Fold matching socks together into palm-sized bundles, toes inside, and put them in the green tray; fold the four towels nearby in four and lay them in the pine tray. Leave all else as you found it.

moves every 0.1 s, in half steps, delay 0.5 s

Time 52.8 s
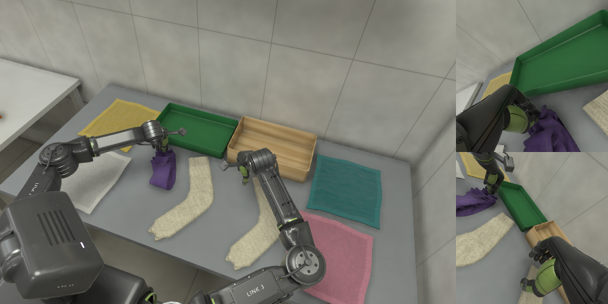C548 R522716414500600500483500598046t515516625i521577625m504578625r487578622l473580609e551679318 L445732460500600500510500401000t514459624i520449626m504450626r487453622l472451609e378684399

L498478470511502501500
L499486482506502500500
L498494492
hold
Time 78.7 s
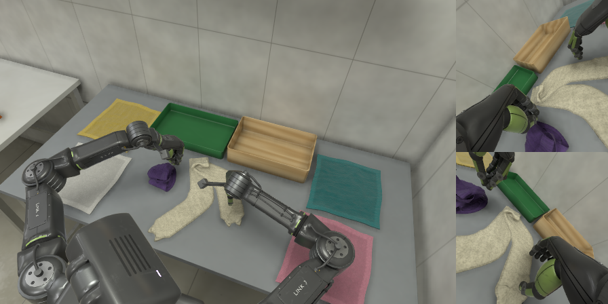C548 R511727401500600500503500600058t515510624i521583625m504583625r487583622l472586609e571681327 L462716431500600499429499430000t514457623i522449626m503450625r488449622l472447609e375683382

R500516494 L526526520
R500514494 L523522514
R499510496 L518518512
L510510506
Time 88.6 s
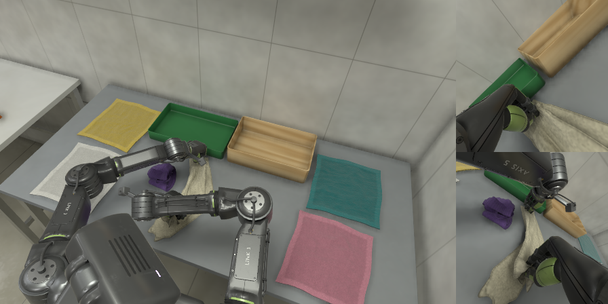C548 R461731382501600500552500586001t514536625i521552626m503552626r487547622l472549609e524672352 L481741450506599509450511414000t513452621i522451625m503450625r488453622l472451609e399695387

R501502498e500504500
hold
hold
hold
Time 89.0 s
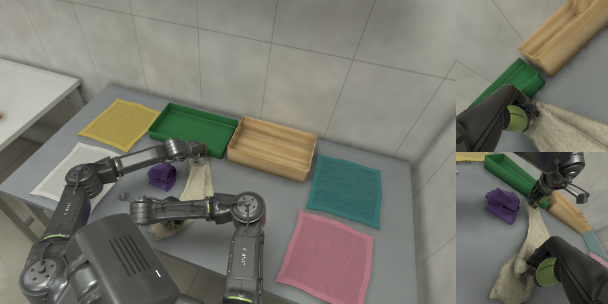C548 R459739383500600500554500584001t514536625i521552626m503552626r487547622l472549609e521681354 L481741450506599509450511414000t513452621i522451625m503450625r488453622l472451609e399695387

hold
R499498496i498481491m502489494 L499486498498498501500t506477487i497516492m501508496r500499500l500499500
R498498494500502500500t504523490i499492496m501499497r499509502l497508502 L497470497499496502500t504494498i499500500m500493501r498486504l497489503
R498498492t502497499i500514501m501514500r499520502l497521502 L495452495499496502500t501531506i501471504m500466504r497463505l495465502
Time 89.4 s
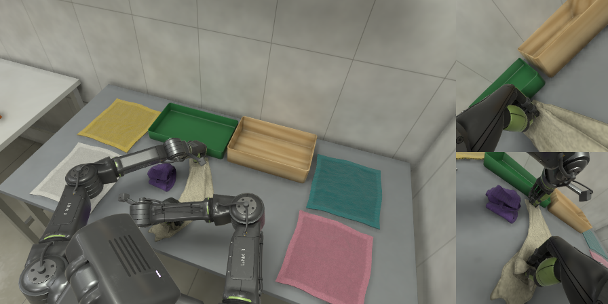C548 R459741383500600500555500584001t514536625i521552626m503552626r487547622l472549609e521682354 L481741450506599509450511414000t513452621i522452625m503450625r488453622l472451609e399695387

R498498492502502499500t501476500i500526500m501525500r499533501l499530501 L490442494496496501500t499551504i500450501m500449501r497450501l498454496
R498498492t501469501i500530500m501523500r501524499l503528498 L481436491494496502500t501555501i500454499m500459500r500456497l503459491
R500498494502502499500t500475500i500520498r502513498l503516498 L468434488495494504500t502537496i498469496m501479498r503475495l504477491
R500498494t500490499i500509499m500510499r501507498l502508498 L452438485495492504500i499486496m501489498r503488496l503488494
R498498494502502499500t500499499 L443444481497494503500t501507498i499493498l501494496
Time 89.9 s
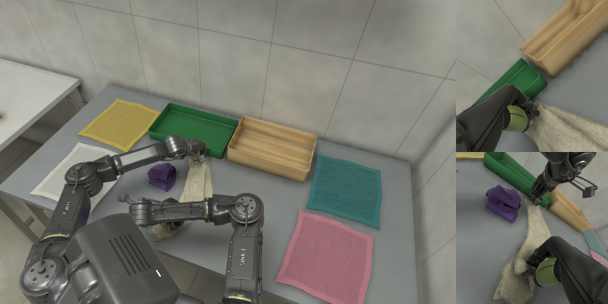C548 R458741382500600500555500583002t514537624i521553626m503554626r487552623l471553610e520682354 L480737449504600508451509413000t513452622i522449626m503446625r487446624l470445611e399693387

R498498494m500503500 L432450482497494503500
R498498494499502498500 L428456481494494502500
R498500492499502498500i500499500 L426468480494494502500
R498498492502502499500 L424476480497494503500
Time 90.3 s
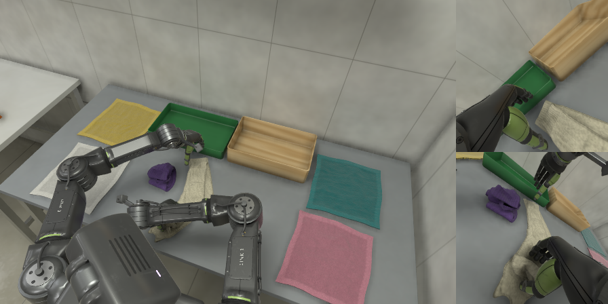C548 R458741381501600501556499583055t515510625i521582625m504579626r487579622l472583610e519682354 L475724448503600505455505411094t514508624i521399626m503400627r486397623l472401605e396687387

R498498494 L420484481497494503500
R498498494502502499500 L418490484498494501500
R498498494 L418494484500496500500
R500498494500502500500 L418494484500496500500
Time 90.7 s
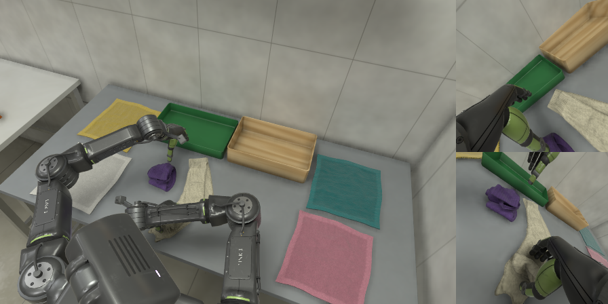C548 R457741380502600501557498582058t515510624i521584625m504583625r487583621l472585609e518682354 L459714444501600502459502409096t515512623i521394624m504394626r487393621l473399604e384682385

L423494486498494501500
L430496487
R501498498 L437496489501496502500
L439496490501496502500
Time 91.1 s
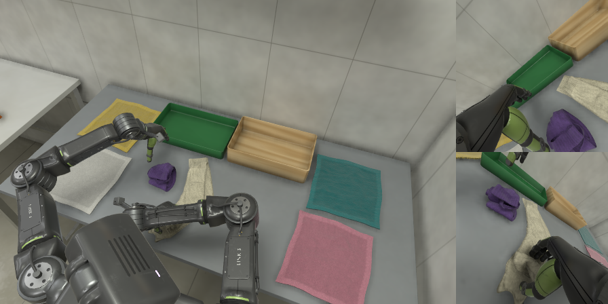C548 R456741379502600503559497581057t515511624i521583625m504583625r487583621l472585609e517682354 L441712440501600500463501407096t515512623i521394624m504394626r487393621l473399604e370681379

L445496491500496500500
L454496492
L474496495
L493498498
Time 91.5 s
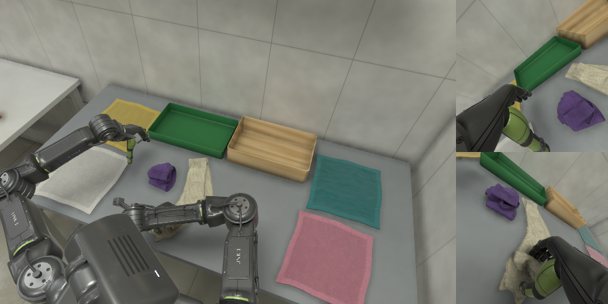C548 R456741379502600502559497581057t515511624i521583625m504583625r487583621l472585609e517682354 L424711438500600500466500406096t515512623i521394624m504394626r487393621l473399604e358682371

hold
hold
hold
hold
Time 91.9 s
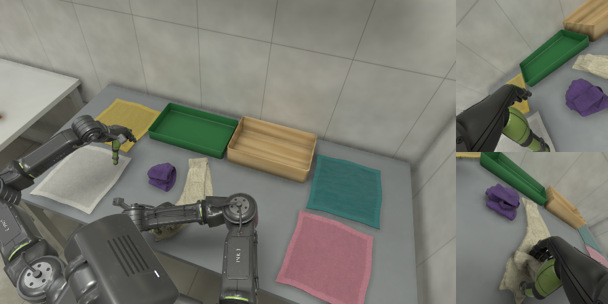C548 R456741379502600502559497581057t515511624i521583625m504583625r487583621l472585609e517682354 L413711436500600500468500405096t515512623i521394624m504394626r487393621l473399604e350682365

hold
L503496497
hold
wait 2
R501504498
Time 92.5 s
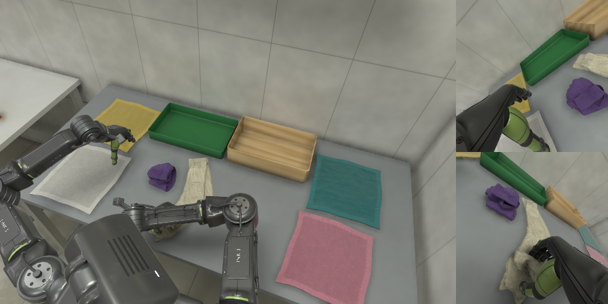C548 R456741379502600502559497581057t515511624i521583625m504583625r487583621l472585609e517682354 L413711436500600500468500405096t515512623i521394624m504394626r487393621l473399604e350682364

R501510498
R501510498
R499508498e498516501
Re498516501 Le500496500
R501504498500500500500
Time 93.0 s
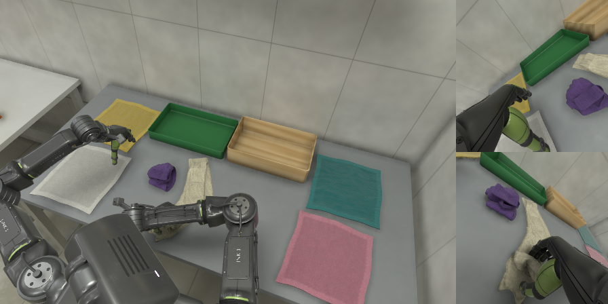C548 R456741379502600502559497581057t515511624i521583625m504583625r487583621l472585609e517682354 L413711436500600500468500405096t515512623i521394624m504394626r487393621l473398604e350682364

hold
Rt501500501i500501500m500501500
hold
hold
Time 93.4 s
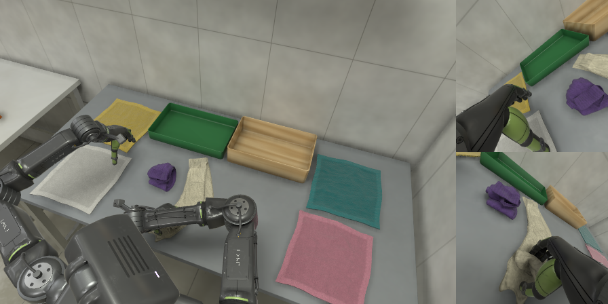C548 R456743379502600503559496581057t514511624i521583625m504583625r487583621l472585609e517684354 L413711436500600500468500405096t515512623i521394624m504394626r487393621l473398604e350683364

hold
Rt501500500m500501501
hold
hold
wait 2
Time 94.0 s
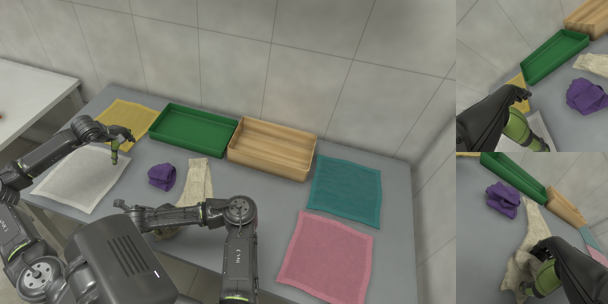C548 R456743379502600503559496581057t515511625i521583625m504583625r487583621l472585609e517685354 L413711436500600500468500405096t515512623i521394624m504394626r487393621l473398603e350682364

Ll499498499
R501506498t501505500i500495500m500495500r500495500l500495500
R501506498502500499500
R501506498503500497500i500495500m500495500r500495500l500495500
R501508498501500498500t500505500i500495500m500495500r500495500l500495500
R501508498i500495500m500495500r500495500l500494500
Ri500495500m500495500r500495500l500495500
Rt501505500i500495500m500495500r500495500l500495500
Rt501505500i500495500m500495500r500495500l500495500
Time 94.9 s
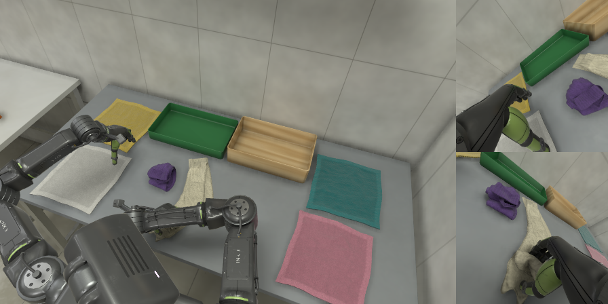C548 R456743379502600504559495581052t515512625i521579625m504579625r487579621l472581609e516685354 L413711436500600500468500405096t515512623i521394624m504394626r487393621l472396602e350682364

Rt501506500i500495500m500495500r500495500l500495500
Rt501506500i500495500m500495500r500495500l501495500
Rt501506500i500495500m500495500r500495500l501495500
Rt501506500i500495500m500496500r500495500l500495500
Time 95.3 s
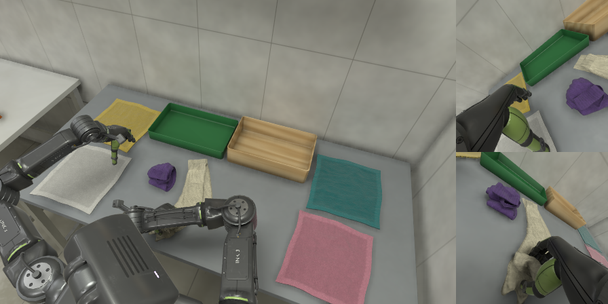C548 R456743379503600504559495580046t514513624i521574625m504574625r487573621l472575609e516685354 L413711436500600500468500405096t515512623i521394624m504394626r487393621l472396602e350682364

Rt500506500i500495500m500496500r500495500l500495500
Rt500506500i500495500m500496500r500495500l500495500
Rt500506500i500494500m500496500r500495500l500495500
Rt500506500i500494500m500496501r500495500l500495500
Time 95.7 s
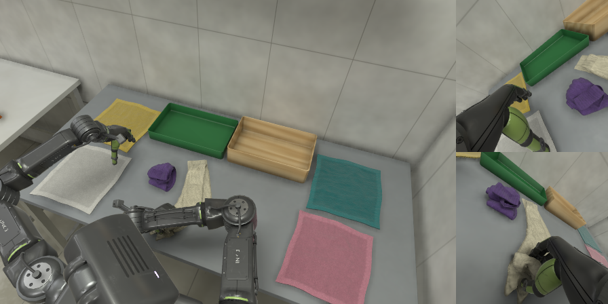C548 R456743379503600504559495580037t514517624i521569625m504568625r487567621l472568609e516685354 L413711436500600500468500405096t515512623i521394624m504394626r487393621l472396602e350682364

Rt501507500i500494500m500496501r500495500l500495500
Rt501507500i500494500m500495501r500495500l500495500
Rt500507500i500493500m500495500r500495500l500495500
Rt500507500i500493500m500494500r500495500l500495500
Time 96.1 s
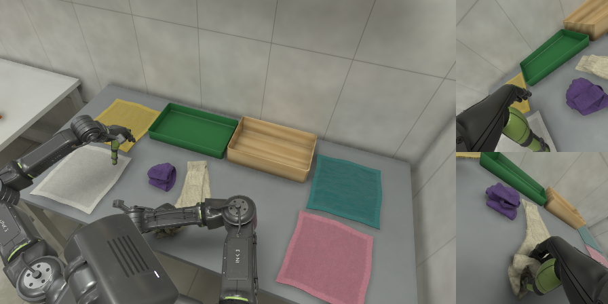C548 R456743379503600504559495580027t515522625i521564626m504564625r487561621l472562609e516685354 L413711436500600500468500405096t515512623i521394624m504394626r487393621l472396602e350682364

Rt500507500i500492499m500494500r500495500l500495500
Rt500507500i500492498m500495500r500495500l500495500
Rt500508499i500493498m500494500r500495500
Rt501511497i499493498m500497499
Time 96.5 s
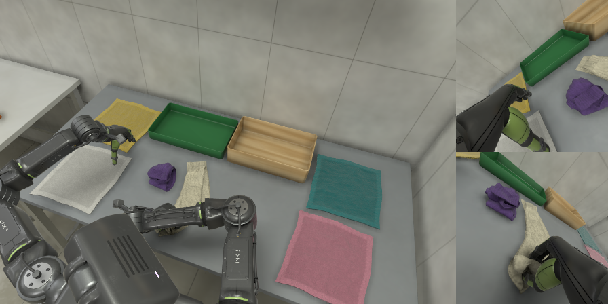C548 R456743379503600505559494580015t515528625i521558626m504558626r487555622l472556609e516685354 L413711436500600500468500405096t515512623i521394624m504394626r487393621l472396602e350682364

Rt502525491i498486494m501494497
Rt504536484i497479491m501491495
Rt505539482i498478490m501490495r501499499
hold
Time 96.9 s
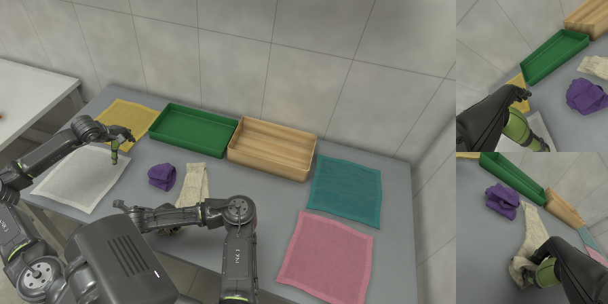C548 R456743379503600505559494580006t515532626i521552626m504553626r487550622l472550609e516685354 L413711436500600500468500405096t515512623i521394624m504394626r487393621l472396602e350682364

hold
hold
R501506496i498479490
R501506496498500501500
hold
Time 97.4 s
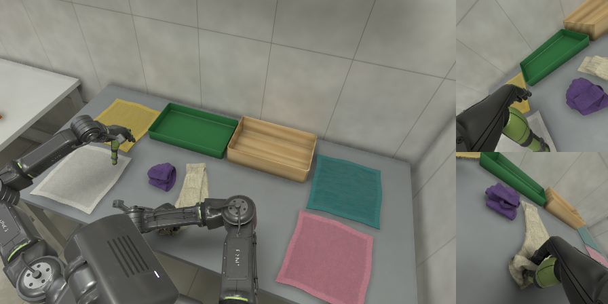C548 R456743379503600505559494580003t515533625i521550625m504552625r487549623l472549609e516685354 L413711436500600500468500405096t515512623i521394624m504394626r487393621l472396602e350682364

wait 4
R503494497499498502500
R506482500497496503500
R510470506497494503500
R513460509497492503500
R516456514497492503500
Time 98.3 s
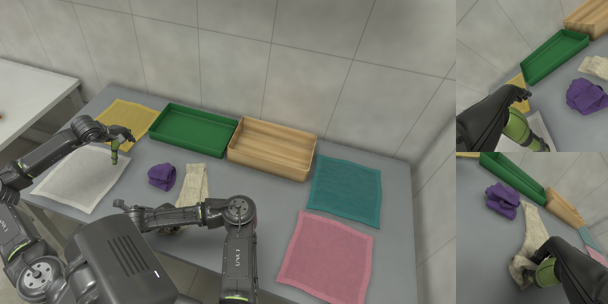C548 R456743379503600504559495580003t515533625i521550626m504552625r487549622l472549609e516685354 L413711436500600500468500405096t515512623i521394624m504394626r487393621l472396602e350682364

R519458517495492504500
R521462523493490504500
R524464526491488505500
R525468528490486507500
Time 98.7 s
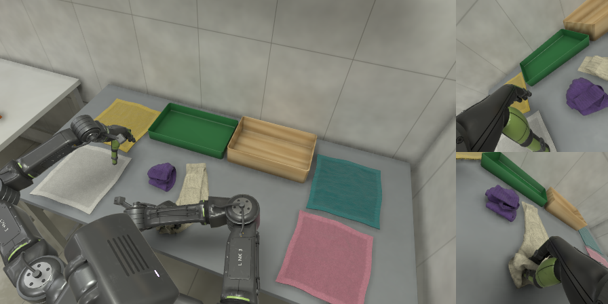C548 R457739380501600502557498582003t515533625i521550626m504552626r487549623l472549609e519683354 L413711436500600500468500405096t515512623i521394624m504394626r487393621l472396602e350682364

R525472530490488507500e531484491
R526476532491490505500
R525480530493490504500
R515488516
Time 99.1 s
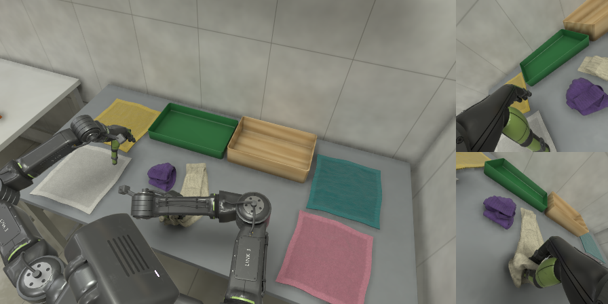C548 R461731384499600498552503586003t515533625i521550626m504552625r487549622l472549609e525679353 L413711436500600500468500405096t515512623i521394624m504394626r487393621l472396602e350682364

hold
hold
hold
hold
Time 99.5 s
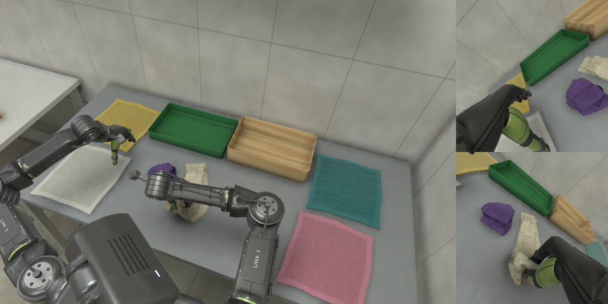C548 R466725391495599489543512589003t515533625i521550626m504551625r487549622l472549609e532676351 L413711436500600500468500405096t515512623i521394624m504394626r487393621l472396602e350682364

hold
R503498497
hold
hold
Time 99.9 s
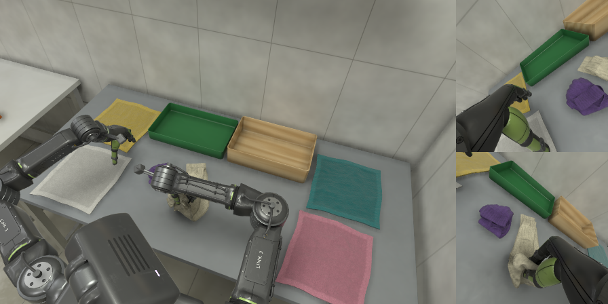C548 R468724393494599487541514590003t515533625i521550626m504551625r487549622l472549609e534676350 L413711436500600500468500405096t515512623i521394624m504394626r487393621l472396602e350682364

hold
R512500520494492502500
R522502540489484505500
R526504549487482506500
R524506549487482506500m500490495
R521508550489482505500
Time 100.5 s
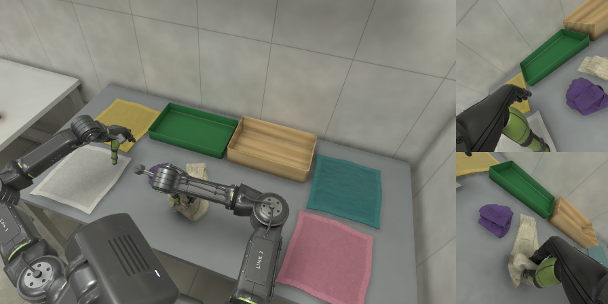C548 R468724393495599488541514590003t515533625i521550626m504551625r487549622l472549609e534676350 L413711436500600500468500405096t515512623i521394624m504394626r487393621l472396602e350682364

R519512551488484503500
R516520548490486503500
R515526544494488502500
R513530538496488501500
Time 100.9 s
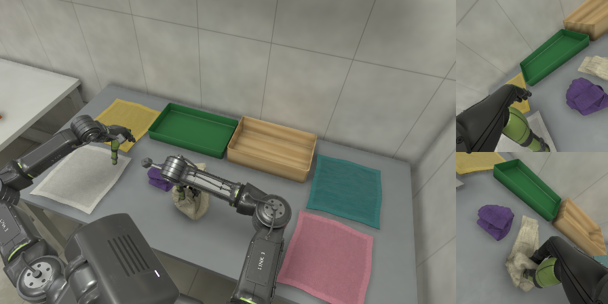C548 R472725400494598480532521592003t516533625i521550626m504551625r487549622l472549609e536677350 L413711436500600500468500405096t515512623i521394624m504394626r487393621l472396602e350682364

R512532534498490501500
R507532525504492501500
R505530517508494500500e496512501
R503526510508496500500
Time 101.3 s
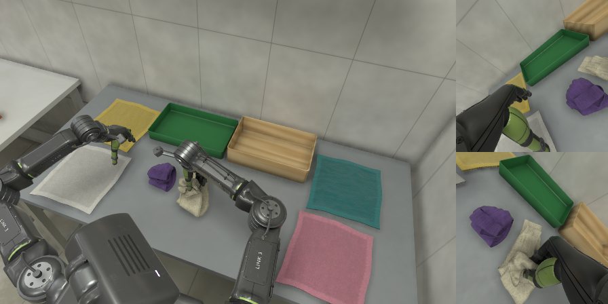C548 R476728411494595470520531593002t516533625i521550626m502550625r487548622l472549609e533681351 L413711436500600500468500405096t515512623i521394624m504394626r487393621l472396602e350682364

R502520506508498500500
hold
R502502499
R501498498
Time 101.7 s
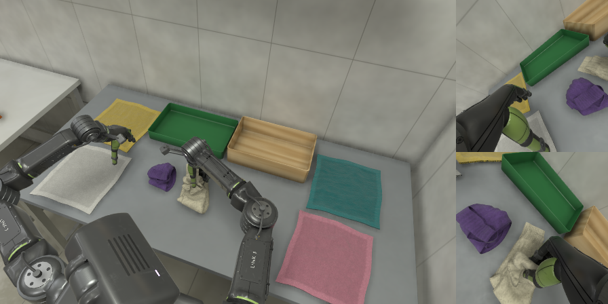C548 R478736419496595468513532594002t516533626i521550626m502550625r487548622l472549609e529685352 L413711436500600500468500405096t515512623i521394624m504394626r487393621l472396602e350682364

hold
hold
R501496498502500499500t502528489i499489495m502498498r499505501l499506501
R502494499506500498500t500506496i500509500m501511500r500513501l498516501
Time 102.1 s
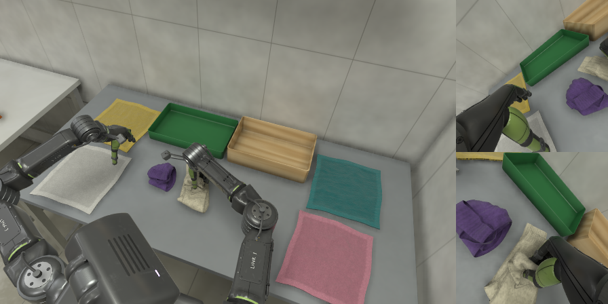C548 R479740421497596472511528595002t516533625i521550626m502550625r487548622l472549609e529687352 L413711436500600500468500405096t515512623i521394624m504394626r487393621l472396602e350682364

R502494499508500500500t499490499i500519500m501521501r500523500l500523501
R502496499508500500500t498486499i499519500m501517500r500517500l501518500
R500496500506500500500t498483501i500518499m501515500r501509499l501509499
R500496500506500500500t500492500i500507499m501506499r500506499l501505499
R502494499506500498500t500498500m500502500
